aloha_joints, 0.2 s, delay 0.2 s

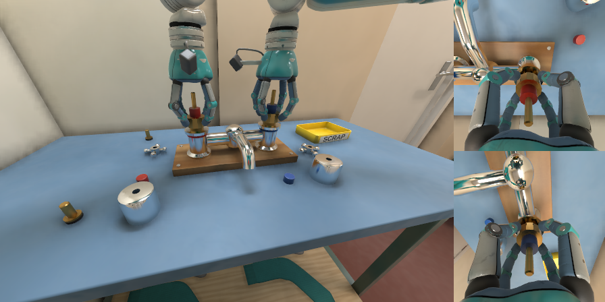R joints 80 49 -70 91 90 -90 113, 501 -196 113, -1 -1 -100, 57 -82 0, 42, tips 0 -27 123, 28 0 124, 0 29 124, -27 0 124. L joints 99 17 -87 63 -77 81 -161, 502 -14 112, 0 1 -100, -70 71 0, 42, tips 0 27 123, 28 0 123, 0 -28 123, -28 0 123. Torso joints 447. Base. Camera 166 -18 215, 85 -17 -50, -20 -98 0
[1.729, 0.289, -1.523, 1.107, -1.344, 1.406, -2.803, 0.33, 0.000, 0.027, 0.123, 0.028, 0.000, 0.123, 0.000, -0.028, 0.123, -0.028, 0.000, 0.123, 1.404, 0.851, -1.227, 1.581, 1.571, -1.568, 1.977, 0.33, 0.000, -0.027, 0.123, 0.028, 0.000, 0.124, 0.000, 0.029, 0.124, -0.027, 0.000, 0.124, 0.447, 0.000, 0.000, 0.000]

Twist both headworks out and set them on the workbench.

[1.728, 0.288, -1.523, 1.106, -1.344, 1.406, -2.803, 0.18, 0.000, 0.024, 0.122, 0.024, 0.000, 0.123, 0.000, -0.026, 0.123, -0.021, 0.000, 0.123, 1.404, 0.850, -1.226, 1.581, 1.571, -1.569, 1.942, 0.18, 0.000, -0.018, 0.121, 0.018, 0.000, 0.121, 0.000, 0.017, 0.121, -0.017, 0.000, 0.121, 0.447, 0.000, 0.000, 0.000]
